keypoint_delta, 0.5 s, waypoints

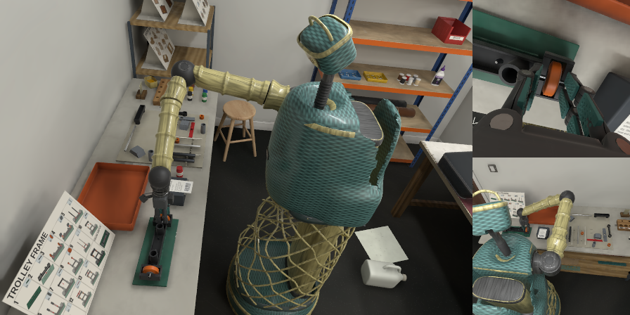R -203 1145 903, 1 100 0, 1 0 100, 39. Base. Camera 1223, 7 65 75, 99 -10 0

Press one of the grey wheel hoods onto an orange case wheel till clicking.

R499460501499500479500500519 B500500500
